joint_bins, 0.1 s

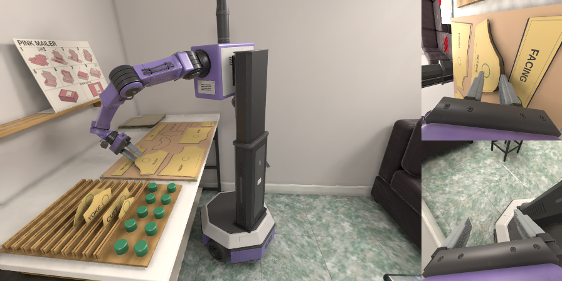R joints 17 6 -5 35 43 -32 -33, -78 -293 466, -65 14 -75, -1 98 19, 94. L joints 61 87 79 86 -32 -112 -32, 235 498 844, -61 -36 -71, 61 35 -71, 34. Torso joints 816. Base. Camera -599 924 1286, 59 -70 -41, -78 -62 -7

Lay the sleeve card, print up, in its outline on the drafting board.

128 128 128 128 128 128 128 255 131 129 129 128 131 122 132 92 128 128 128 128
